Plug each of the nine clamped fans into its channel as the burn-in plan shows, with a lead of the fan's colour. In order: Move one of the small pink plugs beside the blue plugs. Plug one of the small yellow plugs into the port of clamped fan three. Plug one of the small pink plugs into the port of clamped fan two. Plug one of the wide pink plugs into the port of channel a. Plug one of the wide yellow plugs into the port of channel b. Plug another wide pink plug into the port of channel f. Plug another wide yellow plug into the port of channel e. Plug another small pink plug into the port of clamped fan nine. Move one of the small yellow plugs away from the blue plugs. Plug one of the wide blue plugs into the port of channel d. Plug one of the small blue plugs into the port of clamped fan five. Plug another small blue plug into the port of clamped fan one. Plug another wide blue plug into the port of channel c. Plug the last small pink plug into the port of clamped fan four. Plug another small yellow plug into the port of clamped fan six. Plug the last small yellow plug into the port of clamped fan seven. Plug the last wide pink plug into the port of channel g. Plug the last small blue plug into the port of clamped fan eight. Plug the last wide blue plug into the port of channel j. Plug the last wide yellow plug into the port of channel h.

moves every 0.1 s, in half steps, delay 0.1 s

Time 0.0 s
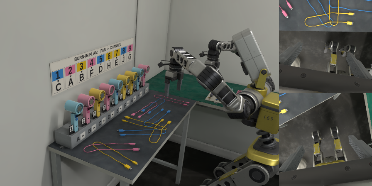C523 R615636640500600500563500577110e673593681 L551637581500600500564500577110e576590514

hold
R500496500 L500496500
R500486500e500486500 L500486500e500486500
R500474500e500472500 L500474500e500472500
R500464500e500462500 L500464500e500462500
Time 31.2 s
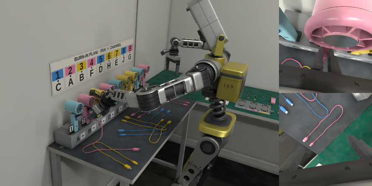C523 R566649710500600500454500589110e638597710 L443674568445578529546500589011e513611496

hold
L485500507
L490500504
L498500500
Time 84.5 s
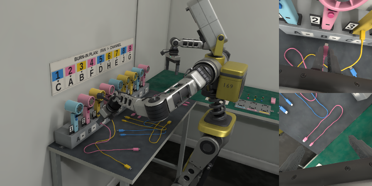C523 R566649710500600500454500589110e638597711 L453676563448581528549500587011e520617489

L464498516
L479500510500498500500
hold
hold
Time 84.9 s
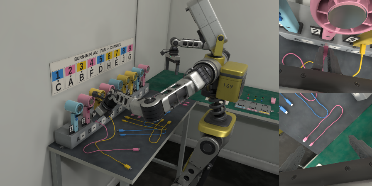C523 R566649710500600500454500589110e638597710 L448676565448581527546500589011e518619493

L500500500
L498500500
L491496506
L485494509
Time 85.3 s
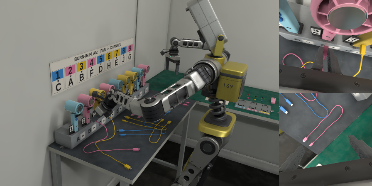C523 R566649710500600500454500589110e638597710 L447675566448581527546500589011e517619493

L485496509
L487500506
L489502506
L491504506
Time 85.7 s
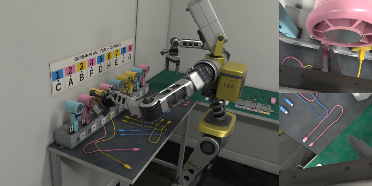C523 R566649710500600500454500589110e638597710 L444675568448581527546500589011e516621496

L489502504
L487500506
L483500507500500500500
L481500509
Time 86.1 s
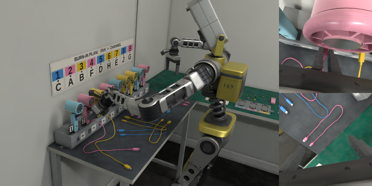C523 R566649710500600500454500589110e638597710 L443675568449582527546500589011e515621497

L479500510
L482500511
hold
L485500509
